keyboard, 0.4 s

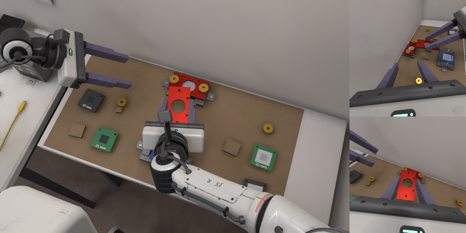R -20 755 342, 6 60 80, 100 0 -7, 55. L -158 730 429, 76 64 12, 16 0 -99, 67. Camera 844, -4 92 38, 100 4 0

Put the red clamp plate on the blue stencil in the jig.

R> a50 r2 s22 k1 q25 x10
